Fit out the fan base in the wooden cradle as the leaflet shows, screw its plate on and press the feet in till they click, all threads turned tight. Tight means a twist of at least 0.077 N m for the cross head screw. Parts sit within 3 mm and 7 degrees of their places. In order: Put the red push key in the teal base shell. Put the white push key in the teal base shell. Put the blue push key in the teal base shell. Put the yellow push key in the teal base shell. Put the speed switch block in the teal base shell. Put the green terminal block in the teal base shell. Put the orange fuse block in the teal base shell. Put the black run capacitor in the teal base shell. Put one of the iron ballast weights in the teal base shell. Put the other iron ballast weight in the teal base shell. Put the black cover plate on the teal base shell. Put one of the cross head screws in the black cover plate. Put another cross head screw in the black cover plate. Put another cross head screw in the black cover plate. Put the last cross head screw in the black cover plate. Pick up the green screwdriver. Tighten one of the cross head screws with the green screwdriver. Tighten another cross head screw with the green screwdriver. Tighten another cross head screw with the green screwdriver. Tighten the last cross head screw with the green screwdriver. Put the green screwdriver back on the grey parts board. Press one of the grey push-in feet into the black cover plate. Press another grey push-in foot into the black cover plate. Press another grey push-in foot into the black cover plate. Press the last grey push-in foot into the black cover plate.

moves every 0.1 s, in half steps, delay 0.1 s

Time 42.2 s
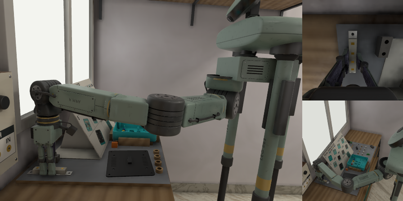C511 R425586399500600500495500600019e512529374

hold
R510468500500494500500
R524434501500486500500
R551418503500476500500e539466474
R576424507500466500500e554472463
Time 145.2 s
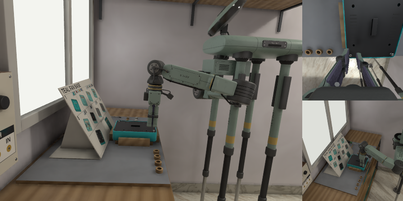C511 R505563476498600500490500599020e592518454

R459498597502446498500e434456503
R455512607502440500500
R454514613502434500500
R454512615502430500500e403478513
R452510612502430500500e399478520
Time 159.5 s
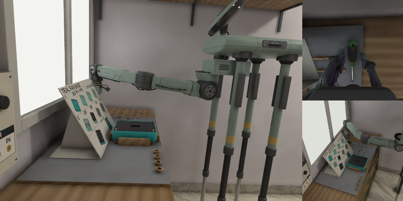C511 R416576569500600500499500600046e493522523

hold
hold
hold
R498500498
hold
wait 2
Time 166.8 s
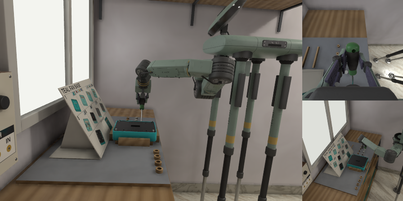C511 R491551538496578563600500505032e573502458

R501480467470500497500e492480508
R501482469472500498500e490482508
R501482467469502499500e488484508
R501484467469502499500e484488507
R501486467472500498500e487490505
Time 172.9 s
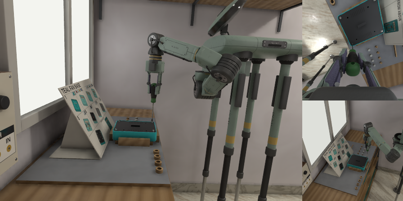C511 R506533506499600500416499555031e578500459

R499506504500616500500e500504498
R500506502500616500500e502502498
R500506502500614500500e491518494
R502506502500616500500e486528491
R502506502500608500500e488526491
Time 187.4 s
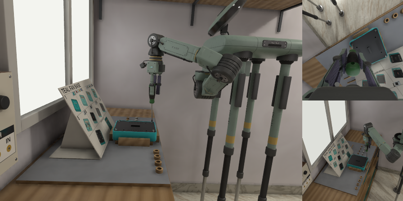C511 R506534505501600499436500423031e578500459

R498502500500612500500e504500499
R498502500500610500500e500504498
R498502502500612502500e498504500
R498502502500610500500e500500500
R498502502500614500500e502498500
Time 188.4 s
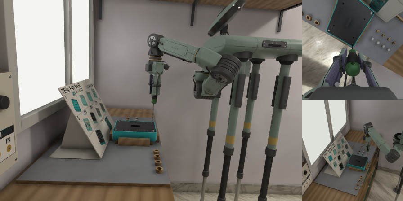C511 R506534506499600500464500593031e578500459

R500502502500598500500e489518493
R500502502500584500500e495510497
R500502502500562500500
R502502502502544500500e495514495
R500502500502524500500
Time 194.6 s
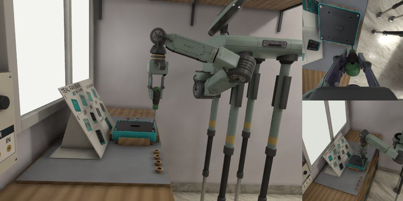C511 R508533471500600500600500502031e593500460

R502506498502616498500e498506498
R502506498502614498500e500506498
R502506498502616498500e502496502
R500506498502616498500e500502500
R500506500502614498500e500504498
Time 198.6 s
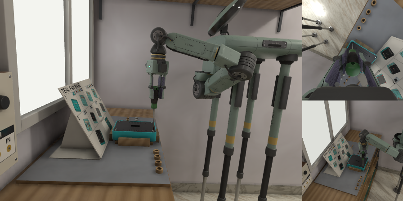C511 R508533470500600499432499426031e594497461

R502500502500382500500e498500500
R502500502500380500500e500498500
R502500502502378500500e500500500
R502500502502378500500e502500500
R502500502502380500500e498506498
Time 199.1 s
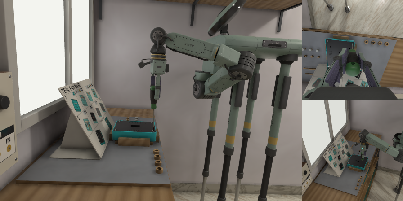C511 R509533471501600500537499407031e594496461

R500500502502382500500e498502500
R500500502500380500500e498500500
R500500502500384500500e498500500
R498504502500402500500e500500500
R498508502502436500500e502500500
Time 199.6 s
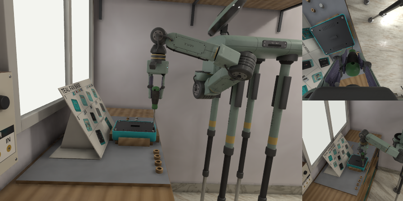C511 R508533471500600500599500486031e594497461

R500506500502508498500
R502504500502578498500
R502504498502612498500e494522490
R502504498502622498500e500500500
R502504498502622498500e500504498
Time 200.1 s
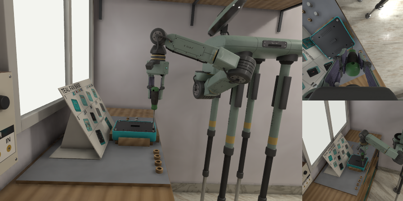C511 R509533471500600500574500433031e594500460

R500504500500622498500e498500500
R500504500500620498500e500496502
R500504498502618498500e498506498
R500504498502622498500e498506498
R498504498501620496500e495506497
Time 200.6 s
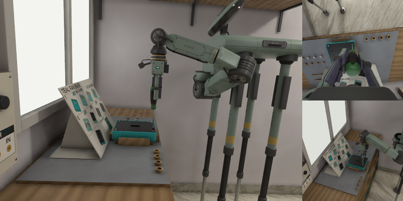C511 R509533470500600499474499403031e594500460

R498504500501622496500e498500500
R500504500501618496500e502494502
R500504500500620498500e500504498
R500504500500620498500e500500500
R498504500501622496500e495506497
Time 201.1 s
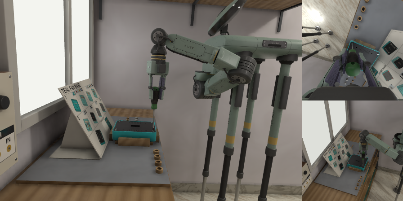C511 R508533470499600499402498479031e594500460

R498504500501622496500e496502499
R500504502501622496500e496502499
R500504502500618498500e498504498
R500504502500622498500e500494502
R500504502500620498500
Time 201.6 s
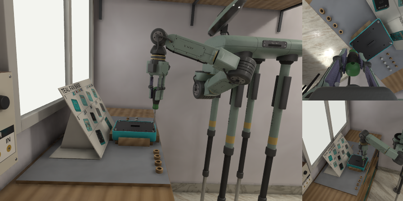C511 R507533471499600500438499578031e593500459

R502504502500620498500e489530487
R502504502500614498500e488526489
R500504500500572498500
R500504500500526498500
hold
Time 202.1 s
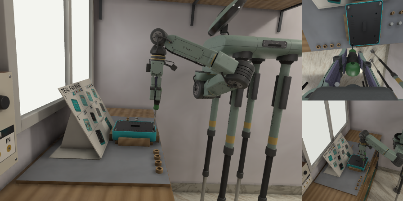C511 R508534471499600500507500600031e591505457

hold
R500498500500496500500
R500496500500484500500
R500494498500444500500
R500496498500402500500e518452520
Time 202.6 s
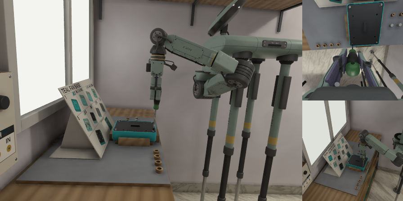C511 R508533471499600500489500599031e592503458

R500498498500382500500e518454520
R500500498500380500500e511472513
R500500498500380500500e503490505
R502500498500380500500e502500500
R502500498500380502500e502500500
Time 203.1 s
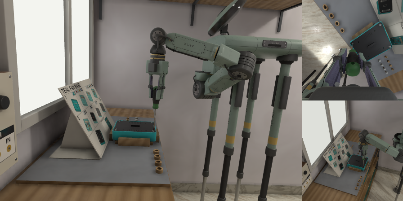C511 R508533470500600499406500534031e594497461

R502500498500382500500e502500500
R502500500500378500500e498504498
R502500500500380500500e498504498
R502500500500378500500e498504498
R502500500500378500500e500502500
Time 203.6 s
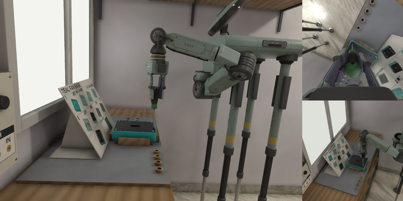C511 R508533470500600499428500430031e594497461

R502500502500380500500e502498500
R502500502500380500500e502500500
R502500502500380500500e500500500
R502500502502380500500e502500500
R500500502502378500500e502498500
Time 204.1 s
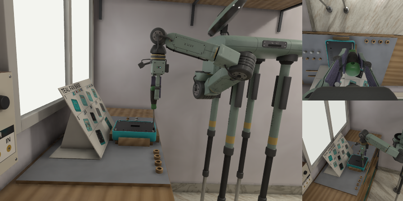C511 R509533471501600500532500405031e594496461

R499500504500380500500e500500500
R497500503500380500500e498506498
R500500502500382500500e500504498
R500504500502402500500e504502499
R500506500500434500500e502502498
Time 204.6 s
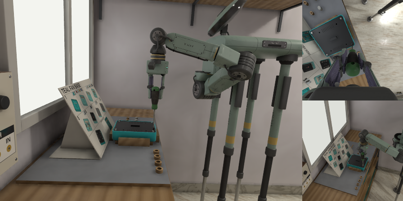C511 R508533471500600501598500480031e594497461

R500506500500508500500e499508496
R500504500500578498500
R500504500500612498500e492522490
R502504498502616498500e495518493
R502502498502620498500e500506498
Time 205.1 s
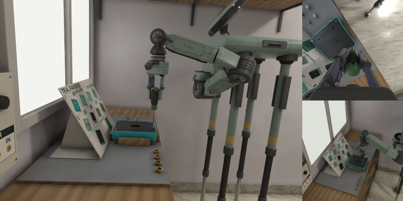C511 R509534471500600500571500429031e593500459

R500502498502620498500e502496502
R500502498500616498500e498502500
R500502498500620498500e500500500
R500502498500620498500e497506497
R500502500500618498500e498500500
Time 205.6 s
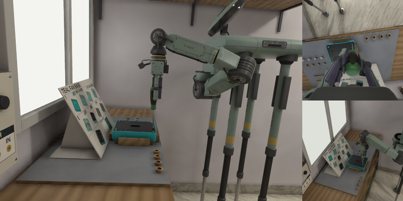C511 R509534471500600499469499405031e594501459

R498502500501616496500e500492502
R498502500501616496500e496500499
R498502500501618496500e498500500
R498502500500618498500e496502499
R500502500500618498500e498504498
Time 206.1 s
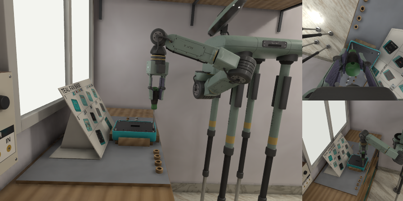C511 R508534470499600499401499483031e594500459

R500502502500616498500e498500500
R500502502500616498500e495506497
R500502502501618496500e496500499
R500502502501616496500e494502499
R500502502500618498500e498500500
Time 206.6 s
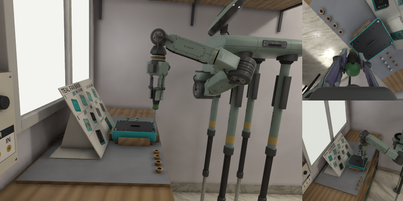C511 R508534471499600500438499579031e593501459

R500502502500618498500
R500502502500608498500e485532486
R500502500500570498500
R500502500500524500500
hold
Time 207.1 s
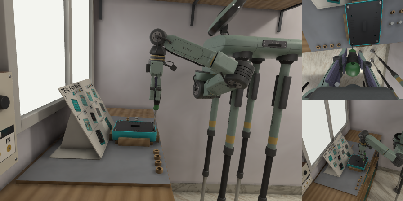C511 R508534471499600500509500600031e591506457

R500502500
hold
R500498500500494500500
R500494500500480500500
R500494498500440500500
R500496498500402500500
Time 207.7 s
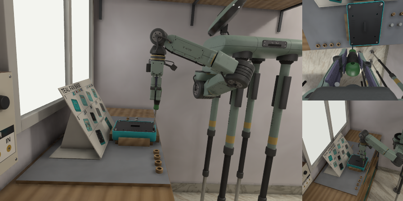C511 R508533471499600500489500599031e592503458

R500500498500382500500
R500500498500380502500e514466518
R500500498500378502500e506486508
R500498498500378500500e502494502
R500498498500382500500e498500500
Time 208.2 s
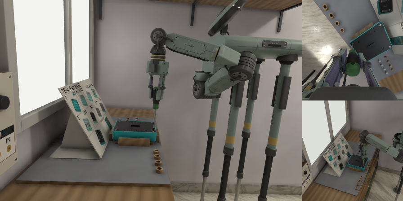C511 R508533470499600500406500534031e594497461

R502500498500380500500e500502500
R502500500500380500500e500500500
R502500500500380500500e500500500
R502500500500382500500e500500500
R502500500500380500500e498500500
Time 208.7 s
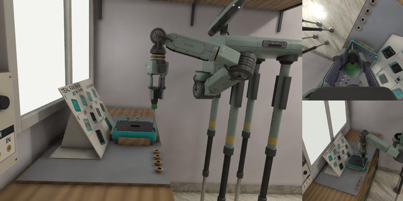C511 R508533470500600499427500431031e594497461

R502500502500378500500e500500500
R502500502500380500500e500502498
R502500502500378500500e502500500
R502500502502380500500e500504498
R500500502500378500500e500504498
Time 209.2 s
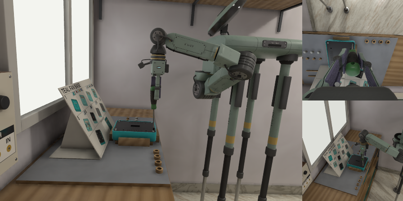C511 R509533471501600500531500405031e594497461

R500500502500380500500e500500500
R500500502500378500500e500500500
R500500502500382502500e502500500
R498504502500402500500e502498500
R498508500500434500500e502500500
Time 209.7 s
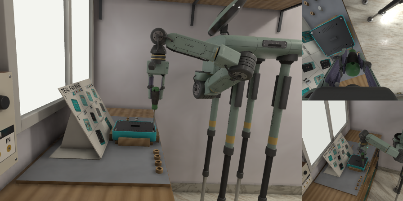C511 R508533471500600501598500480031e595496461

R500508500500506500500e497512495
R500508498500576500500e489534485
R500508498500608500500e492526488
R500508498500612500500e499510496
R500508498500616500500e502500500
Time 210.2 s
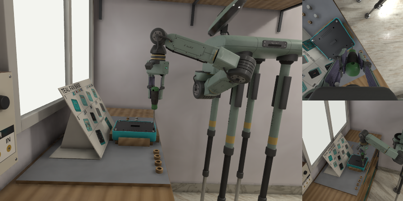C511 R509533471500600501572500431031e593500460

R500508498500616500500e502500500
R499508496500616500500e498508498
R498508498500614500500e500506498
R498508498500616498500e498506498
R498508498500618500500e502500500
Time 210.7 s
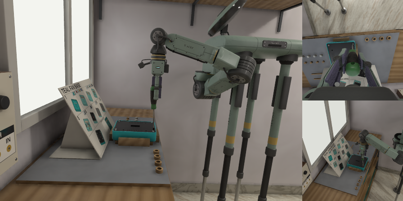C511 R508533471500600500476500403031e593500459

R498510498500616500500e502500500
R498510498498616500500e500506498
R498510498498614498500e500500500
R498510498498616498500e498506498
R498510498498614500500e502504498
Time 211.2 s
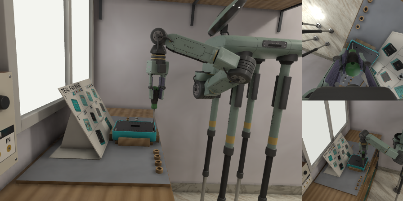C511 R508533471499600500404499472031e593501459

R498510498498616500500e500504498
R498510498498616500500e500502500
R498510500498616500500e502500500
R498510500496614499500e498504498
R498510500498614500500e502498500
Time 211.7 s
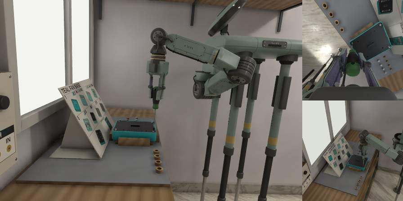C511 R508533471499600500428499569031e593501459

R498508500498602500500e500506498
R500506502498586500500e494518492
R500506502500564498500
R500506500500542498500
R500506500500522500500
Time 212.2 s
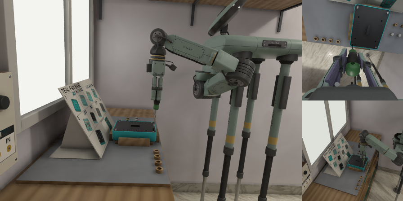C511 R507534471499600500488500599031e591504458

R502506500500510500500
hold
hold
R500504500500506498500
R500504500500514498500
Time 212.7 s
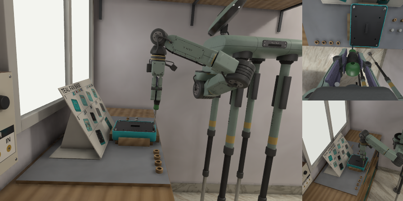C511 R508534471499600500493500600031e592505458

R500502500500524498500
R500502500500528498500
R500502500500520500500
hold
hold
